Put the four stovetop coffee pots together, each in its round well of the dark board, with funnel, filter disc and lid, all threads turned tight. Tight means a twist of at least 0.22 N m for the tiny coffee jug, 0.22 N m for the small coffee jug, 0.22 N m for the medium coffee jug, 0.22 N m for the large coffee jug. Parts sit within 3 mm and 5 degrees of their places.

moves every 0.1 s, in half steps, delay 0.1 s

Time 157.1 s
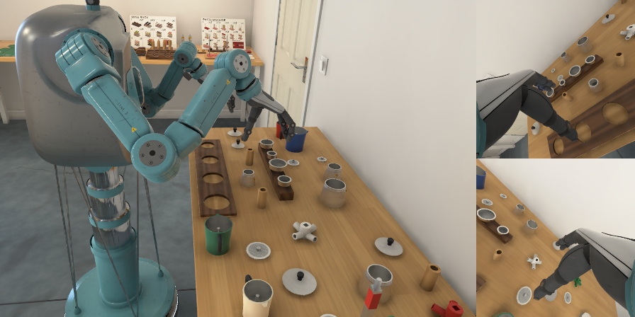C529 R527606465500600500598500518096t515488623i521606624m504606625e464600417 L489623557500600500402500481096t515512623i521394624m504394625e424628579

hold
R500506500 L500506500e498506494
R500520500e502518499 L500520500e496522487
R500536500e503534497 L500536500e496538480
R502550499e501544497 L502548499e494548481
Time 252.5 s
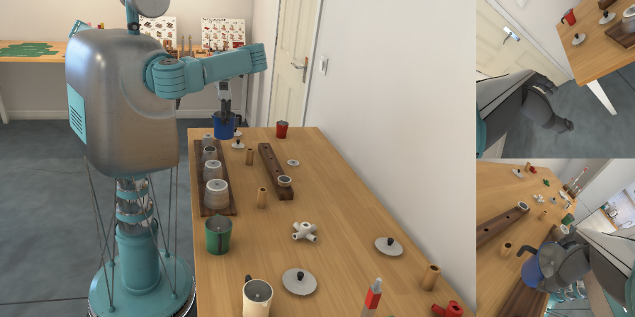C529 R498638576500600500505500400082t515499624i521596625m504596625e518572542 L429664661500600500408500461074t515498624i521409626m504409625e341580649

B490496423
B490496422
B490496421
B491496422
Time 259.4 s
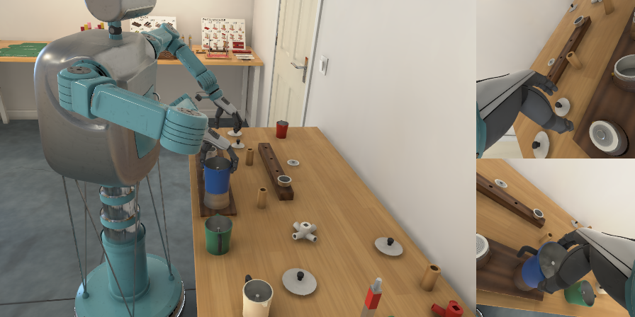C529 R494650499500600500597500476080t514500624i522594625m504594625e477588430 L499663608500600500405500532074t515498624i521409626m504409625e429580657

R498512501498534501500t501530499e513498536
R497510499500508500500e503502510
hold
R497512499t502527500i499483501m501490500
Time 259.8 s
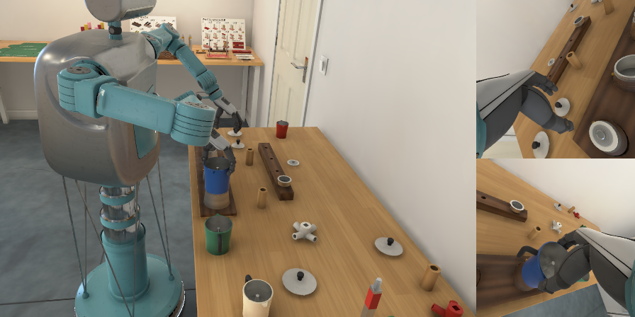C529 R494650499501600500588499452080t513500624i522594625m504595625e481588441 L500664608500600500405500532074t515498624i521409626m504409625e429580657

R497508499t501512501i499493501m500496500
R497502499t500499500i500501500m500501500e502488506
R497500499e503484503
Rt500499500i500501500m500501500
Rt500499500i500501500m500502500
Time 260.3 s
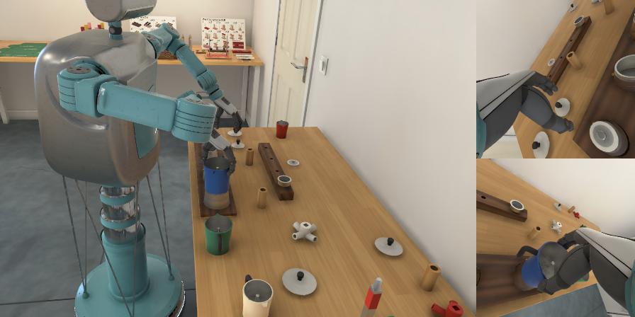C529 R494650499500600500588500452084t513498624i522596625m504596625e481586441 L500664608500600500405500532074t515498624i521409626m504409625e429580657

R500498500t500497500i500503500m500504500
R500490500t501491499i499507500m500509500
R500476500t501493500m500506500
R500468500501494502500t501496500m500502500
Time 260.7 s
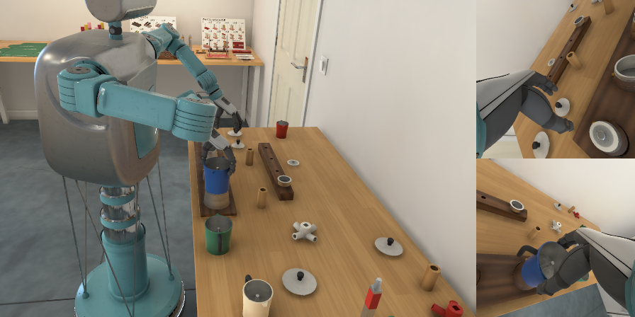C529 R494649499500600500588500452093t514494624i522601625m504601625e481585441 L500664608500600500405500532074t515498624i521409626m504409625e429580657

R499468498501486502500i500499500
R501476497500472500500
R499488498500456500500t501501500
R499498498500430500500e474470437
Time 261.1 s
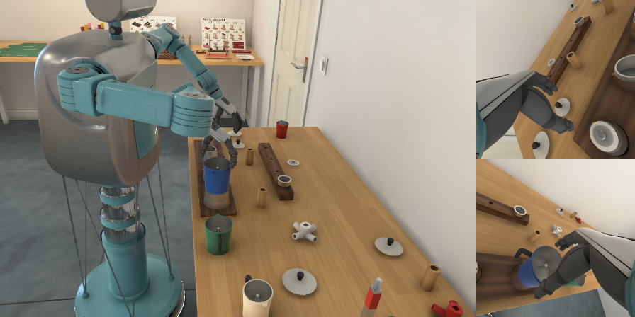C529 R494642499500600500594500466096t515489623i521603625m504604625e480580435 L500664608500600500405500532074t515498624i521409626m504409625e429580657

R500500500500402500500
R500500500500386500500e442472403
R497500499501382502500
R499500498503394501500e449464439
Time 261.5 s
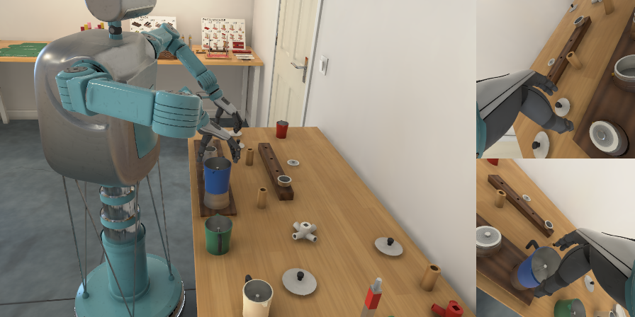C529 R494642499499600499596501528096t515490623i521603625m504604625e472575421 L500664608500600500405500532074t515498624i521409626m504409625e429579657

R500500500502412499500
R500500500502422499500
R502500499503430501500
R504498499500440500500e505466515 Le500502500
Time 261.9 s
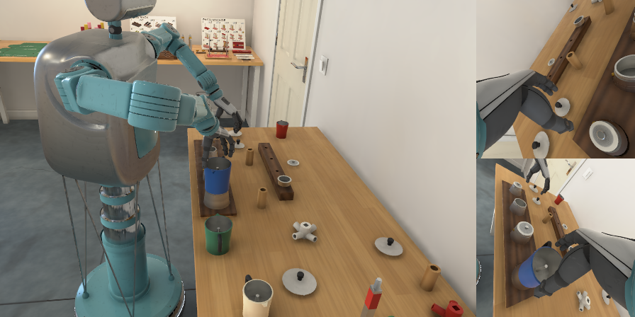C529 R493642498500600499555501583096t515490623i521603625m504604625e465567413 L500664608500600500405500532074t515498624i521409626m504409625e429579657

R504498501499446498500e505510503
R501500502500446500500e503550489
R499502498501440502500
R499502498500428500500
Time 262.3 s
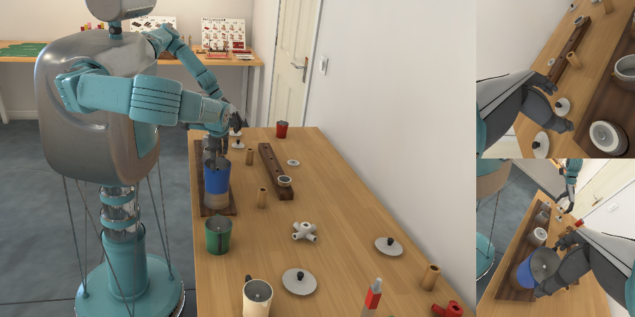C529 R494642498500600499510501599096t515490623i521603625m504604625e466571413 L500664608500600500405500532074t515498624i521409626m504409625e429580657

R498500501500414500500
R501500502500402500500
R500500500500392500500e548526571
R500500500500384500500
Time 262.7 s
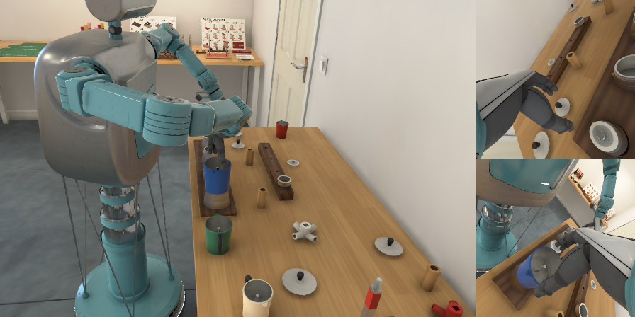C529 R494642498500600499455501589096t515490623i521603625m504604625e471578419 L500664608500600500405500532074t515498624i521409626m504409625e429580657

R500500500500382500500e547506596
R500502500499382498500
R502500499499382498500e532492595
R502500499497412499500
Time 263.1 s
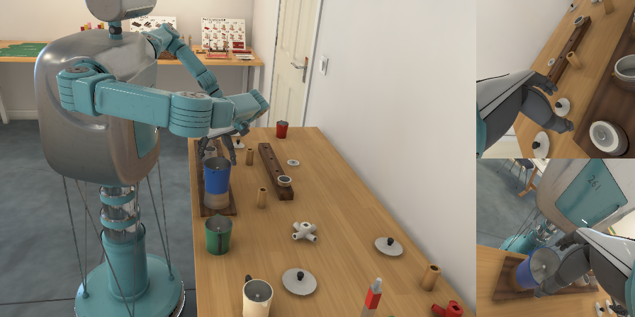C529 R494642498500600502401500513096t515490623i521603625m504604625e482580443 L500664608500600500405500532074t515498624i521409626m504409625e429580657

R502500499497460499500
hold
hold
R500502500t500501500i500499500m500499500
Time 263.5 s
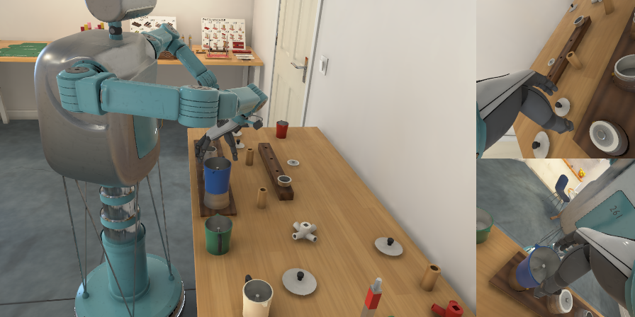C529 R494642498500600501401500484096t515490623i521603625m504604625e483580447 L500664608500600500405500532074t515498624i521409626m504409625e429580657

R500514500t500508501i500492501m500495500
R502528499499500498500t500508501m500495500
R502534499t500507500i500494500m500495500
R502530499t500501500i499500500m500495500
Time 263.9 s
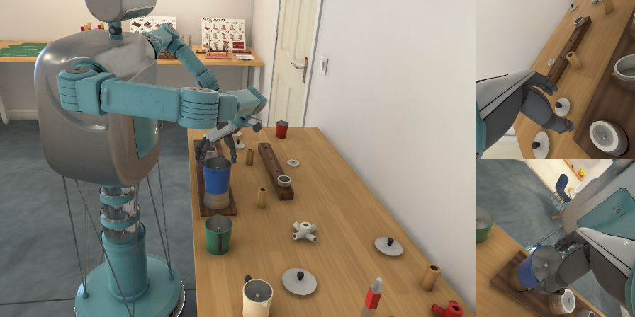C529 R494645498500600500401500484087t516496624i521597626m504600625e483582448 L500664608500600500405500532074t515498624i521409626m504409625e429580657

R500518500m500495500
Rm500495500
R502502499t500509501i500494501m500499500
R502502499500502500500t500520501i500487501m500496500
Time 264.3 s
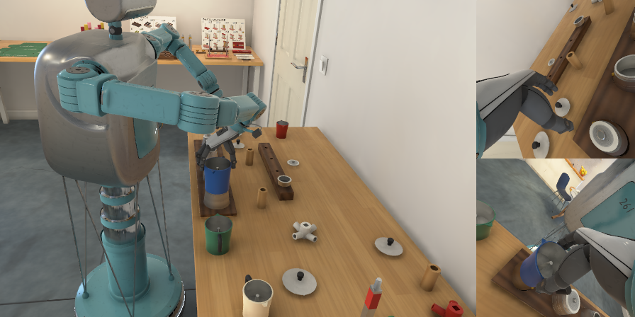C529 R494649498500600501401501484085t516496624i521598625m504595625e483584448 L500664608500600500405500532074t515498624i521409626m504409625e429580657

R502506499500510500500t501529500i500481501m501492500
R500512500500520500500t501530499i500481501m501490500
R500512500500536500500i499481501m500490500e496504480
R500512500500554500500e490504463
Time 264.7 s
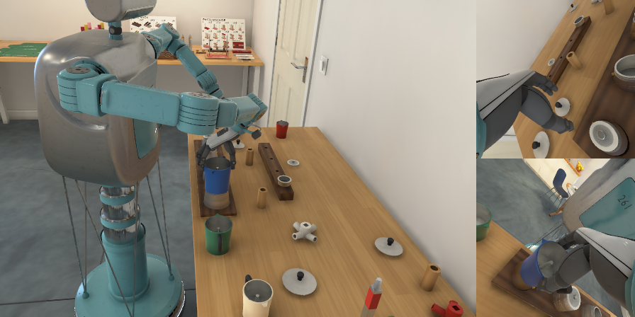C529 R494649498501600500400501492080t514500624i522595625m504595625e483584447 L500664608500600500405500532074t515498624i521409626m504409625e429580657

R500512500500580500500t502529499i499481501e481508439
R500512500500604500500e469508415
R499512498500616500500e459502404
R499512498500618500500e454496408
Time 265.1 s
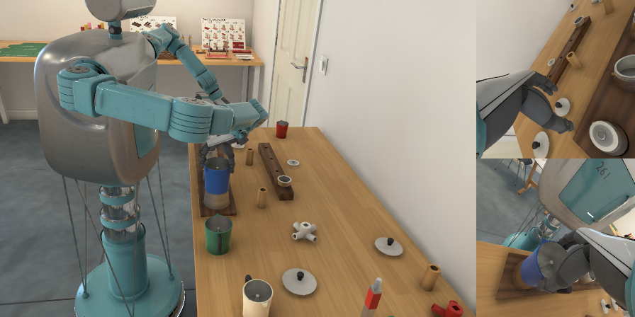C529 R494649498501600500411501546080t515500624i522595625m504595625e479584434 L500664608500600500405500532074t515498624i521409626m504409625e429580657

R498512501500614500500e451486417
R498512501502608499500e456474434
R498510501503584501500e473460462
R498510501501558502500e490450488
